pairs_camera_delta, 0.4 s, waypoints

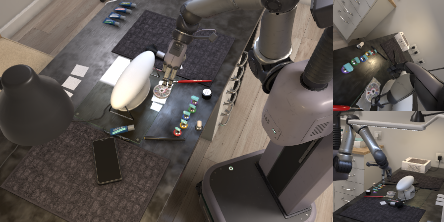R 21 -113 1050, -13 55 83, -42 73 -54, 72, tips 13 -3 104, 20 82 105, 5 82 105, -8 34 55. Camera 886, 1 -59 -81

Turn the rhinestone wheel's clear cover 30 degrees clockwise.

position x=+5 y=-8 z=-2 rotation rx=+0.1 ry=+0.2 rz=-0.2 grip=+1 thumb thumb_x=+0 thumb_y=+0 thumb_z=+0 index index_x=+0 index_y=+0 index_z=+0 middle middle_x=+0 middle_y=+0 middle_z=+0 ring ring_x=+0 ring_y=+0 ring_z=+0
